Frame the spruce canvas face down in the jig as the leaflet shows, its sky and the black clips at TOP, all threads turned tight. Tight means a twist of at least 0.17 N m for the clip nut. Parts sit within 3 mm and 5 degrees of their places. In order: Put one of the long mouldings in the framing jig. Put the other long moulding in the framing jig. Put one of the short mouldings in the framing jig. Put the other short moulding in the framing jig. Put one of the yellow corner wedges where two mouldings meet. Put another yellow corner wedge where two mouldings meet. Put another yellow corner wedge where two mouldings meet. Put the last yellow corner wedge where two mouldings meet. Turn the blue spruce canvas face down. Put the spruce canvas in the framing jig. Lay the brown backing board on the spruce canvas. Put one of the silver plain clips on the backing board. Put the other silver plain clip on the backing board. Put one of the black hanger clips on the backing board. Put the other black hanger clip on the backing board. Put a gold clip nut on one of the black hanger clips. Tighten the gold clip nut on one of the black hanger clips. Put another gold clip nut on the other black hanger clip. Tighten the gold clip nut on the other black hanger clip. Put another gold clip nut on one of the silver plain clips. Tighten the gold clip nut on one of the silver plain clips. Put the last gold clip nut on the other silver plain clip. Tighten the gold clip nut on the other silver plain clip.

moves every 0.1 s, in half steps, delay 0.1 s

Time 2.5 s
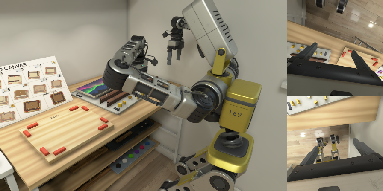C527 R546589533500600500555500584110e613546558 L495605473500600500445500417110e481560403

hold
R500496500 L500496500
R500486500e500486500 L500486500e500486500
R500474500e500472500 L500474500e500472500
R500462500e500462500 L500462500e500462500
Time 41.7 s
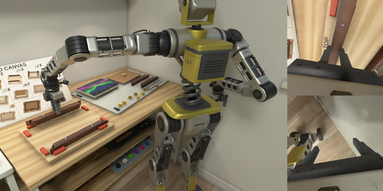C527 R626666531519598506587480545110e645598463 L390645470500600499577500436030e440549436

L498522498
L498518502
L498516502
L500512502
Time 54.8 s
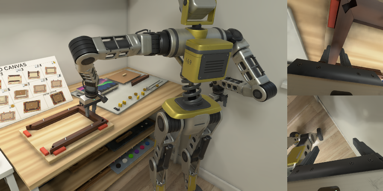C527 R626666531519598506587480545110e645598463 L432651480485598511436499424030e449547422

L500500500
hold
hold
hold
L500486500
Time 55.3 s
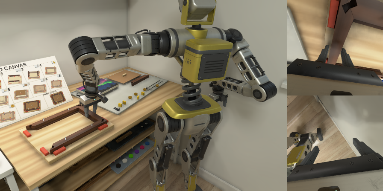C527 R626666531519598506587480545110e645598463 L432651480485598511436499424040e450547422

L500472500
L500456500
L500446500
L500454500
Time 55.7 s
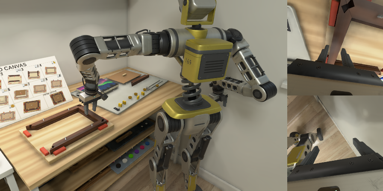C527 R626666531519598506587480545110e645598463 L432646480485598512436499423040e452545419

L500470500e517496483
L500486500
hold
hold
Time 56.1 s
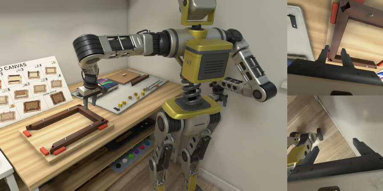C527 R626666531519598506587480545110e645599463 L432638480485598512436499423040e456544416

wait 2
B500500499
B500500491
B500500475
L500500502500502500500 B500500458
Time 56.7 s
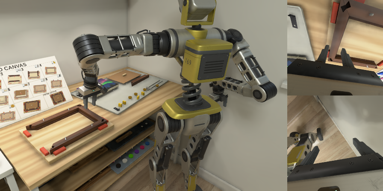C527 R627666530519598506588480544110e645598462 L432638481485598512435499424040e455544417

L500500504 B500500444
R502500498 B500500436
B500500433
R500500500 B500500435
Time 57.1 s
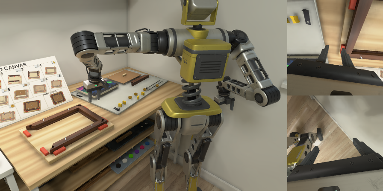C527 R635666518520598502594480528110e640598446 L435638505487598514422499438040e445544440

B500500443
B500500457
B500500474
L500500498 B500500490
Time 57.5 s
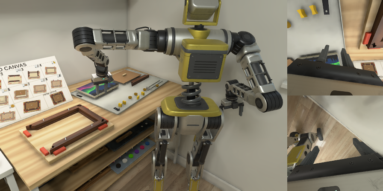C527 R640666507520598499597480514110e636598437 L440638523489598516414499449040e441544455

R500500502
L500500498
hold
hold
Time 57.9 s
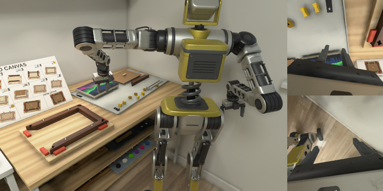C527 R641666506520598499597480512110e636599436 L441638525490598516413499451040e441544456

L507500512498504500500
L514500525498510500500
L528500548496518500500
L539502569494526502500
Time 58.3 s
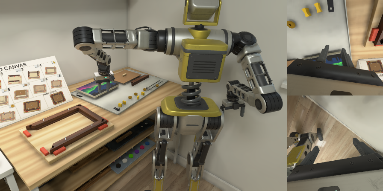C527 R641666506520598499597480512110e636599436 L443638528490598515411498455040e439545462

L548502589492534503500
L555502596490538501500
L559500600490538501500
L557500602492538501500
